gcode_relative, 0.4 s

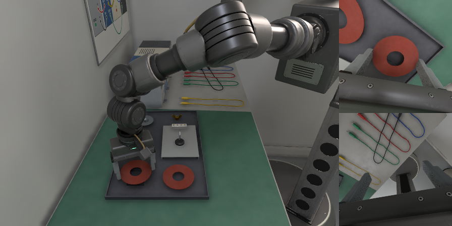R 457 -4 274, 0 0 -100, 0 -100 0, 110. L 271 763 39, 0 0 -100, 46 89 0, 91. Base. Camera -141 1035 565, 58 -59 -56, -73 -69 -3

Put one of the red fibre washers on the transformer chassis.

T2 G91 G1 X-0.1 Y-54.0 Z44.4 A-0.1 B0.4 C-1.9 S80.0
